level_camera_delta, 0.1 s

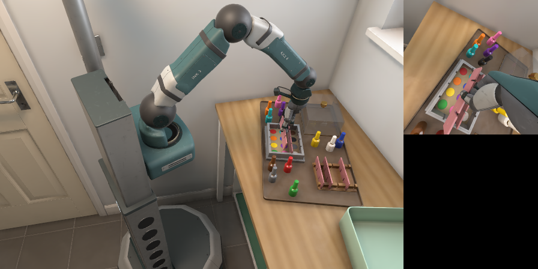R 319 814 816, -17 80 -57, 24 60 77, 0, tips 36 54 116, 20 47 121, 5 41 64. Base. Camera 908, -2 71 70, 100 2 0

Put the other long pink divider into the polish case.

R499505502500501501500t490500501i500502501m500500500
